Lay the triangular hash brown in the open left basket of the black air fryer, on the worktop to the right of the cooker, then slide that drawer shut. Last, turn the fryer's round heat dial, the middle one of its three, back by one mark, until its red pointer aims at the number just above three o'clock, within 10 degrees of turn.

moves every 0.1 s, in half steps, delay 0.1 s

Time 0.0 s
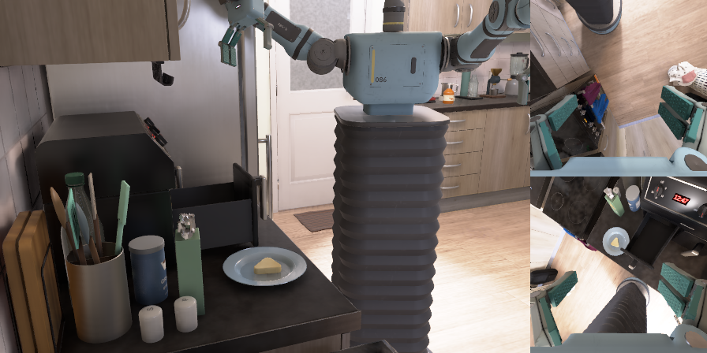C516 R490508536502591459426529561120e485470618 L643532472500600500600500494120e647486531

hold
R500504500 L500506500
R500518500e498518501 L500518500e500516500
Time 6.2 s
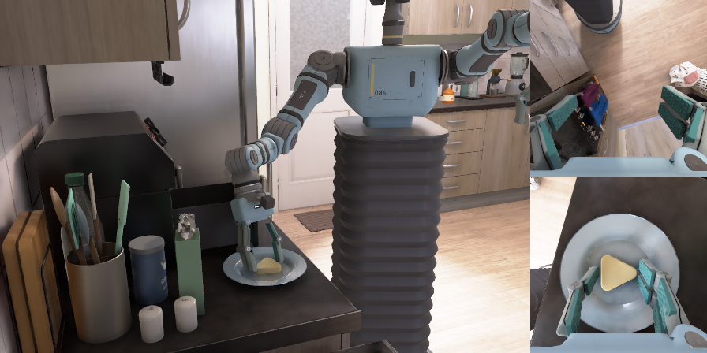C516 R497618484520593468416500446065e510562558 L643542472500600500600500494120e647495531

R498500501500500500495
hold
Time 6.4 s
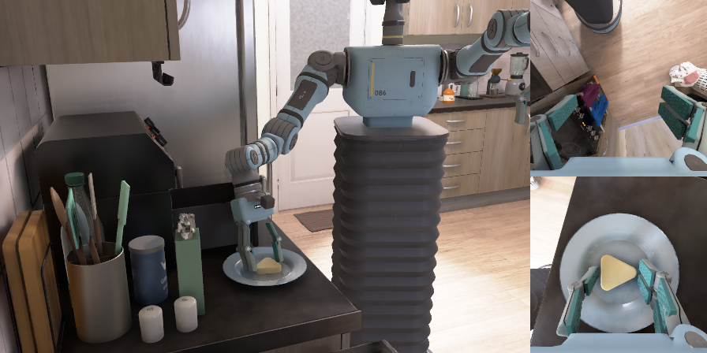C516 R497618484520593468416500446065e510562558 L643542472500600500600500494120e647495531

hold
hold
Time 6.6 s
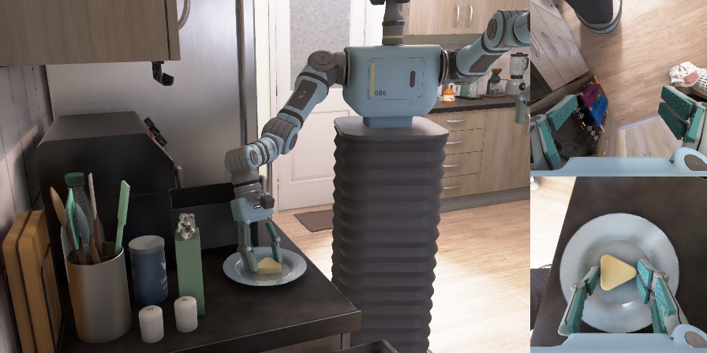C516 R497618484520593468416500446060e510562558 L643542472500600500600500494120e647495531

R500500500500500500497
hold
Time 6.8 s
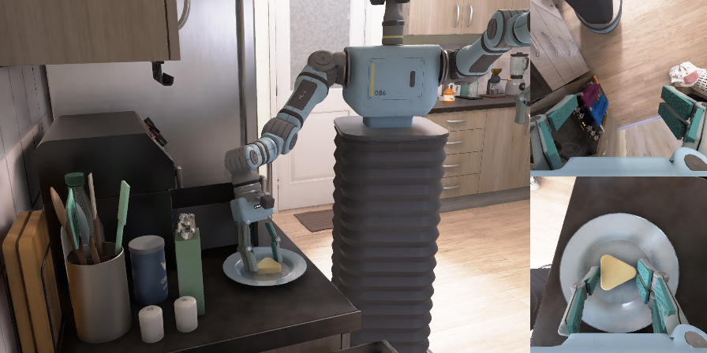C516 R497618484520593468416500446058e510562558 L643542472500600500600500494120e647495531

hold
R500500500500500500495
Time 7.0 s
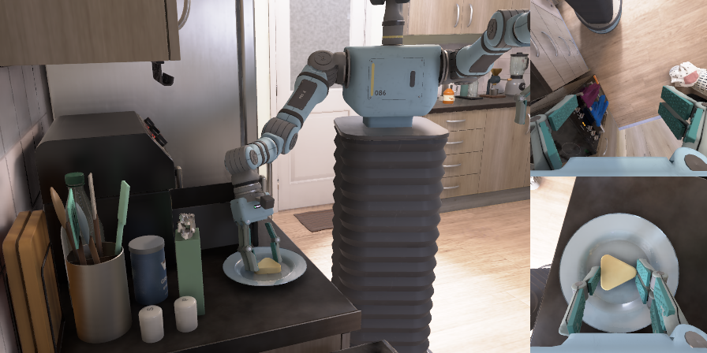C516 R497618484520593468416500446057e510562557 L643542472500600500600500494120e647495531

hold
hold
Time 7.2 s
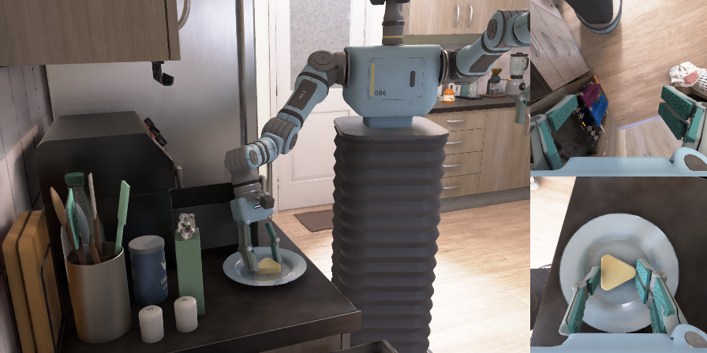C516 R497618484520593468416500446056e510562557 L643542472500600500600500494120e647495531

hold
R500484497503500500500
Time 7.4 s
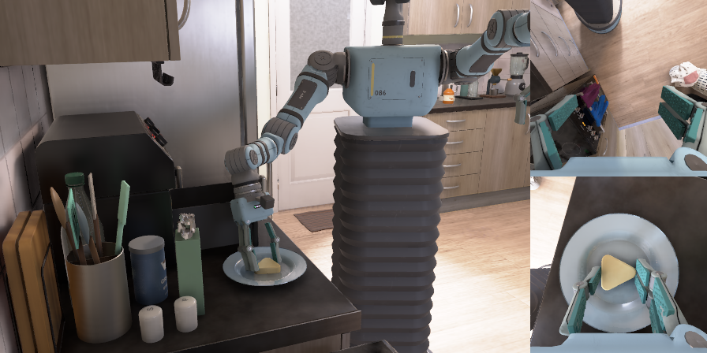C516 R497618484520593468416500446055e510562557 L643542472500600500600500494120e647495531

R500466493
R493442490503504500500
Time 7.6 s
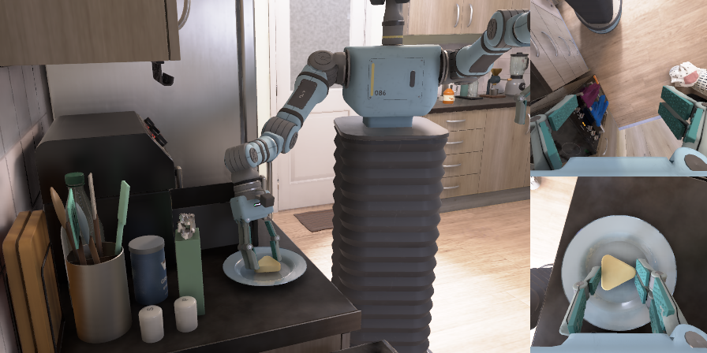C516 R497616484520593469416500446055e510561557 L643542472500600500600500494120e647495531

R485424494504512499500
R475410504502522499500
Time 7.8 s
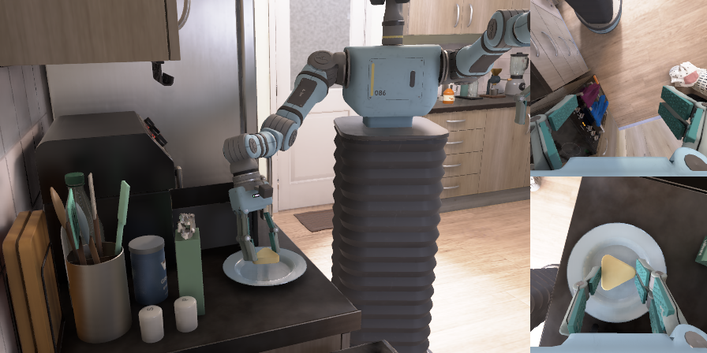C516 R496609483519593469414501448055e509559556 L643542472500600500600500494120e647495531

R467406515502530499500
R459418526500536497500
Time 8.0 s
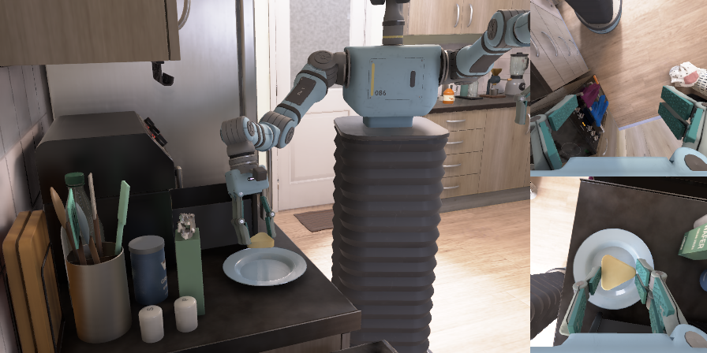C516 R493599483516593468410501457055e507557556 L643542472500600500600500494120e647495531

R456430531499538498500
R457444536499538498500
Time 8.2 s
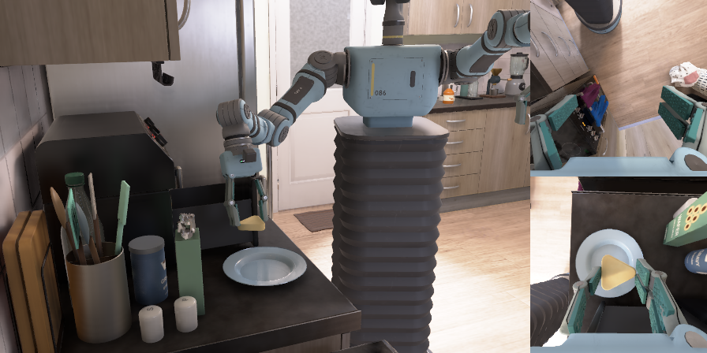C516 R489590486512593466405501470055e504556558 L643542472500600500600500494120e647495531

R456450538500538500500
R456460541500538500500
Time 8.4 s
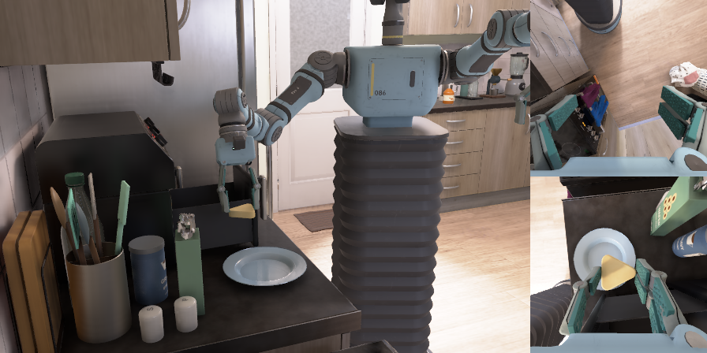C516 R484584490507593464401501484055e500556561 L643542472500600500600500494120e647495531

R457470543498538501500
R458480547500538500500
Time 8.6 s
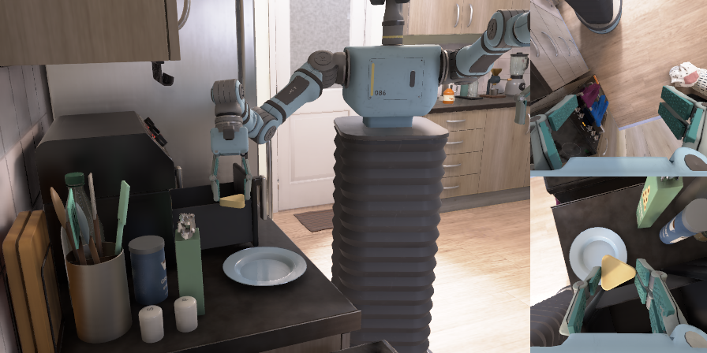C516 R479580495501593463400501498055e496555565 L643542472500600500600500494120e647495531

R456486551500538500500
R456494551500538500500
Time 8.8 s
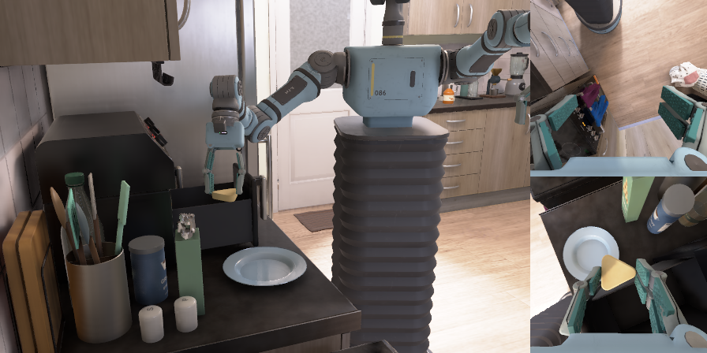C516 R475578500496593462401500512055e492555570 L643542472500600500600500494120e647495531

R456500551500538500500
R457504553502538499500
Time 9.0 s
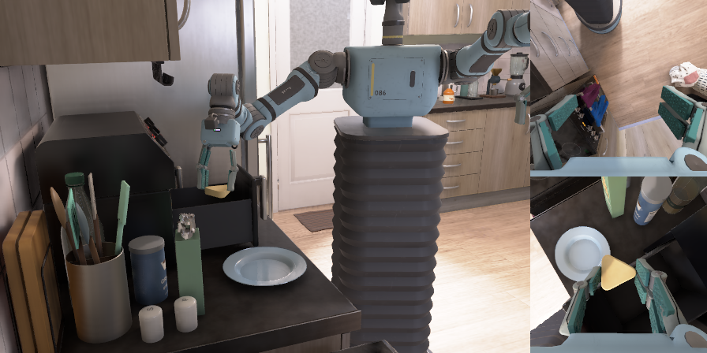C516 R470578505490592463404500527055e488555576 L643542472500600500600500494120e647495531

R459506551502536499500
R464506545501530502500
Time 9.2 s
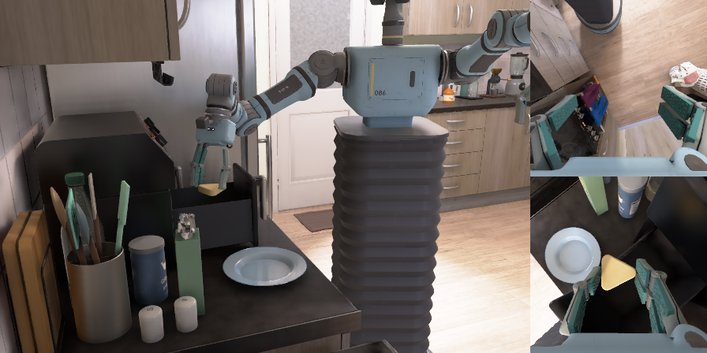C516 R465579511485592465408501540055e484553582 L643542472500600500600500494120e647495531

R472506536503524500500
R481504525502518499500
